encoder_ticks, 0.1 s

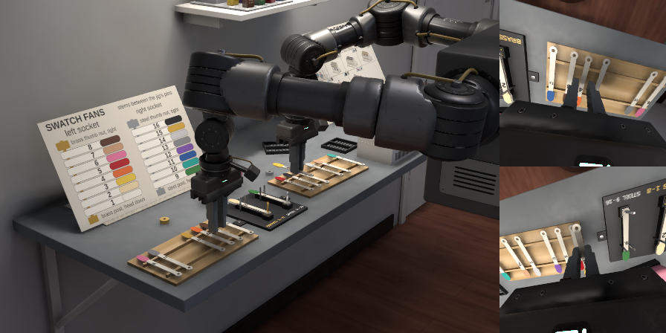R joints 96 11 -110 79 -72 9 162, 579 -122 73, 0 0 -100, 7 100 0, 9. L joints 96 22 -115 86 -67 7 152, 572 204 50, 0 -1 -100, 4 100 -1, 16. Torso joints 689. Base. Camera -304 1290 743, 55 -75 -37, -81 -59 0
3139,2178,794,2945,1224,2155,3888,9,3141,2297,739,3023,1282,2132,3772,16,689,0,0,2048

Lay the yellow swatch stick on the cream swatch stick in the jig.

3128,2077,802,2846,1210,2177,3888,0,3140,2298,738,3021,1282,2132,3769,16,689,0,0,2048
